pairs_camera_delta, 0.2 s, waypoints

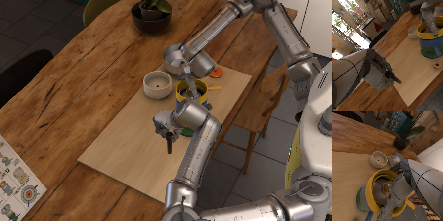R 93 -83 1694, 3 73 69, -26 -66 70, 104, tips 7 -28 125, 25 114 133, 6 118 132, -11 114 131. L 10 85 1428, 2 69 72, 71 50 -49, 20, tips 15 -31 134, 26 -67 136, 7 -66 135, -11 -47 60. Base. Camera 1396, -1 -69 -72

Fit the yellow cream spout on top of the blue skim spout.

R: position x=-1 y=+0 z=+3 thumb thumb_x=-6 thumb_y=+17 thumb_z=+6 index index_x=-1 index_y=-14 index_z=+4 middle middle_x=+1 middle_y=-6 middle_z=+1 ring ring_x=+1 ring_y=-10 ring_z=+2 | L: position x=+0 y=+0 z=+0 grip=-15 thumb thumb_x=-5 thumb_y=-21 thumb_z=-6 index index_x=-2 index_y=+10 index_z=-3 middle middle_x=-1 middle_y=+10 middle_z=-4 ring ring_x=+0 ring_y=+1 ring_z=+0 | base forward=+0 left=+0 turn_left=+0.0
